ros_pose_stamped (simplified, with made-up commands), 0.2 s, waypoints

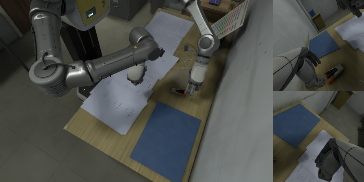R 547 -183 132, -4 42 -91, 9 -90 -42, 0, tips 23 48 87, 19 52 134, 6 47 80, -11 43 71. L 759 -54 77, 0 0 -100, -30 95 0, 50, tips 13 -18 134, 26 -84 135, 6 -84 135, -11 -44 72. Base. Camera 780 -577 761, -29 44 -85, 83 55 0
right_pose: {position: {x: 0.5467, y: -0.1831, z: 0.1323}, orientation: {x: -0.975, y: -0.048, z: 0.012, w: 0.215}}
right_gripper: {position: 0.0000}
right_thumb: {thumb_x: 0.0225, thumb_y: 0.0478, thumb_z: 0.0868}
right_index: {index_x: 0.0188, index_y: 0.0516, index_z: 0.1344}
right_middle: {middle_x: 0.0064, middle_y: 0.0469, middle_z: 0.0800}
right_ring: {ring_x: -0.0108, ring_y: 0.0430, ring_z: 0.0710}
left_pose: {position: {x: 0.7589, y: -0.0545, z: 0.0773}, orientation: {x: 0.151, y: -0.989, z: 0.000, w: 0.002}}
left_gripper: {position: 0.0499}
left_thumb: {thumb_x: 0.0132, thumb_y: -0.0177, thumb_z: 0.1339}
left_index: {index_x: 0.0256, index_y: -0.0837, index_z: 0.1352}
left_middle: {middle_x: 0.0063, middle_y: -0.0838, middle_z: 0.1353}
left_ring: {ring_x: -0.0106, ring_y: -0.0435, ring_z: 0.0716}
base: {forward: 0.0000, left: 0.0000, turn_left: 0.000}

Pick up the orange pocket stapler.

right_pose: {position: {x: 0.5465, y: -0.1829, z: 0.1325}, orientation: {x: -0.975, y: -0.049, z: 0.012, w: 0.215}}
right_thumb: {thumb_x: 0.0221, thumb_y: 0.0482, thumb_z: 0.0865}
right_index: {index_x: 0.0188, index_y: 0.0515, index_z: 0.1349}
right_middle: {middle_x: 0.0063, middle_y: 0.0469, middle_z: 0.0799}
right_ring: {ring_x: -0.0108, ring_y: 0.0430, ring_z: 0.0709}
left_pose: {position: {x: 0.7384, y: -0.0559, z: 0.0525}, orientation: {x: 0.151, y: -0.988, z: 0.001, w: 0.002}}
left_gripper: {position: 0.0502}
left_thumb: {thumb_x: 0.0130, thumb_y: -0.0174, thumb_z: 0.1339}
left_index: {index_x: 0.0257, index_y: -0.0838, index_z: 0.1352}
left_middle: {middle_x: 0.0063, middle_y: -0.0840, middle_z: 0.1353}
left_ring: {ring_x: -0.0106, ring_y: -0.0439, ring_z: 0.0715}
base: {forward: -0.0001, left: 0.0000, turn_left: 0.001}
